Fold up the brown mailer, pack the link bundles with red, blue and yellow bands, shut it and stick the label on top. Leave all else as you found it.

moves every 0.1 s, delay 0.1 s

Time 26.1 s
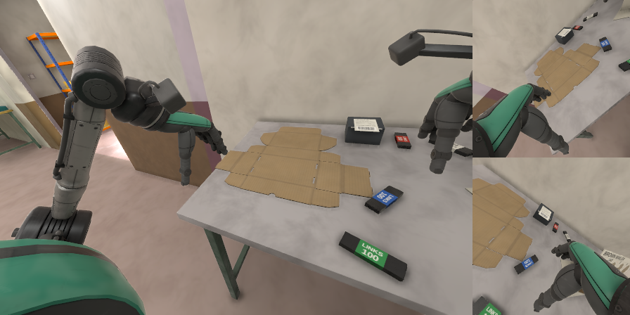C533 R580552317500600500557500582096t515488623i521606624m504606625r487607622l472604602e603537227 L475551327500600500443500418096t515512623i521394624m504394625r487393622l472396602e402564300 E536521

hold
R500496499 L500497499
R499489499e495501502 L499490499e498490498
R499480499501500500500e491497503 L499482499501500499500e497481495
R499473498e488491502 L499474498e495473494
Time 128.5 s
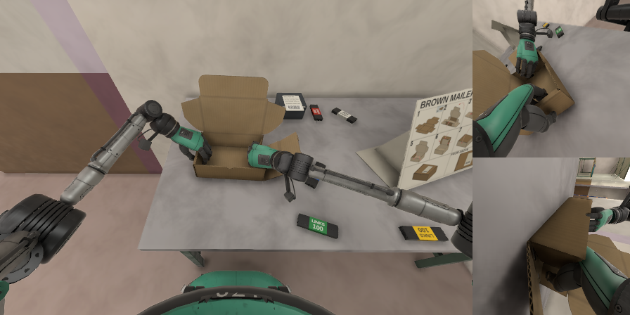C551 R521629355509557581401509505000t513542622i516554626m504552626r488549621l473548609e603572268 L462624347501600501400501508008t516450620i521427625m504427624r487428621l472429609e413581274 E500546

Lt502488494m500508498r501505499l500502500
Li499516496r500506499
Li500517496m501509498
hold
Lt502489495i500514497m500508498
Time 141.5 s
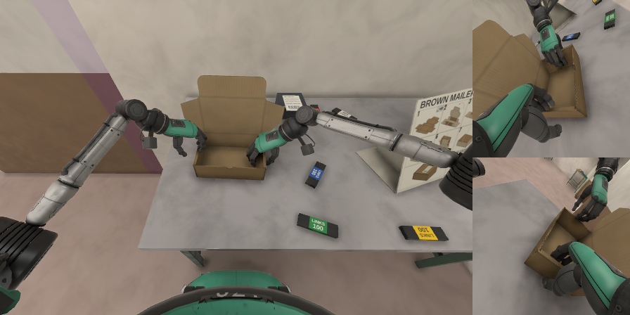C551 R525627345500600500400500502033t515530624i521578625m504578625r487576622l472569609e597556285 L462612347502600504409503458040t514481625i521426625m504426624r488425622l472423609e404583265 E500546

Rt500502500
Rt500502500
Rt500502500
hold
Rt500502500
Rt500502500
Rt500502500
Rt500502500
Rt500502500
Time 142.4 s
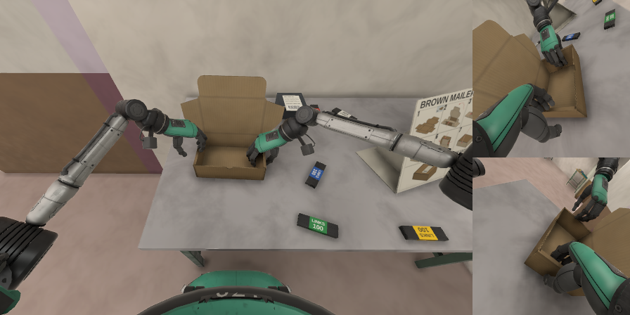C551 R525627345500600500400500502028t515535624i521578625m504578625r487576622l472569609e597556285 L462612347502600504409503458040t514481625i521426625m504426624r488425622l472423609e404583265 E500546

Rt500502500
Rt500502500
Rt500503499i500497500m500499500r500499500l500506500
Rt501515494i500490499m500495500r500497499
Rt503526488i500483497m500492499r500495499 Lm499484505
Rt504528486i499483496m500492498l501500500
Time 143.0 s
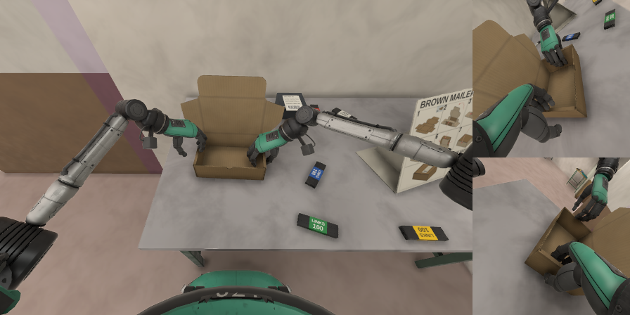C551 R525627345500600500400500502022t515539623i521576625m504576625r487574621l472575609e597556285 L462612347502600504409503458040t514481625i521426625m504427624r488425622l472423609e404583264 E500546

Rt504528486i499483496m500492498r500496499l500498500
Lm499483506
Rr500496500
Rl500498500
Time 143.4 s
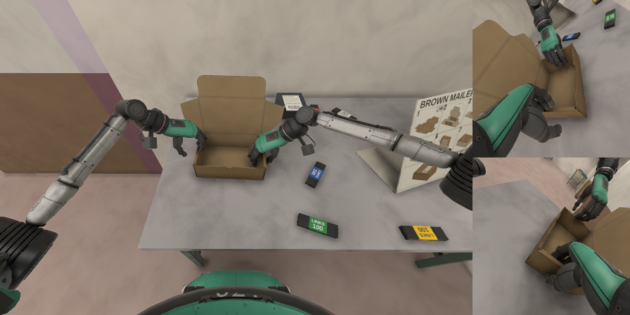C551 R525627345500600500400500502019t515540623i521574625m504574625r487573621l472573609e597557284 L462612347502600504409503458040t514481625i521426625m504427624r488425622l472423609e404583264 E500546

hold
R499501503
R503500502r501496499l500501500
R508500502e505495498
R513500502
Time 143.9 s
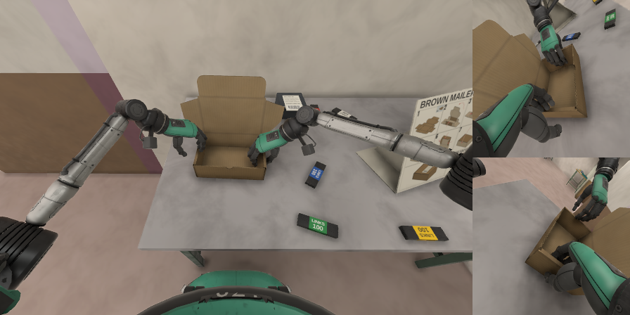C551 R526627345500600501400500502018t515542622i521574625m504574625r488573622l473572609e598556284 L462612347502600504409503458040t514481625i521426625m504427624r488425622l472423609e404583264 E500546

R515500502t503523488i500482496m500492498r500495499l500499500 Lm498483505
R513501501t503519490r500494499
Rt502516492i499481496m501491498l500498500
Ri499481495m501491497r500494499 Lm498487505
